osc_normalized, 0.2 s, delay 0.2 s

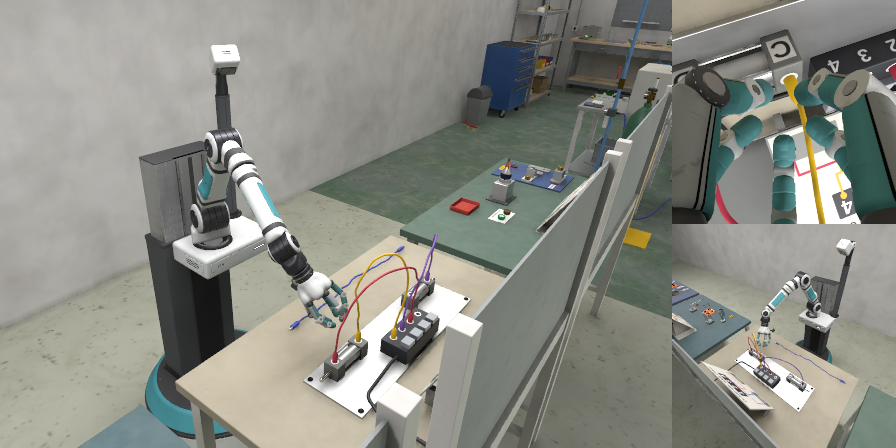R 711 -71 128, 54 27 -80, 70 39 60, 36, tips 0 -26 146, 24 -8 147, 15 21 146, -15 21 147, -24 -8 147. Base. Camera 1399 -951 1009, -55 69 -46, 77 64 3

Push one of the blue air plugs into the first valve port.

[-0.183, 0.019, -0.008, -0.255, 0.022, 0.267, 0.54, 0.000, 0.000, 0.000, 0.000, 0.000, 0.000, 0.000, 0.000, 0.000, 0.000, 0.000, 0.000, 0.000, 0.000, 0.000, 0.000, 0.000, 0.000]
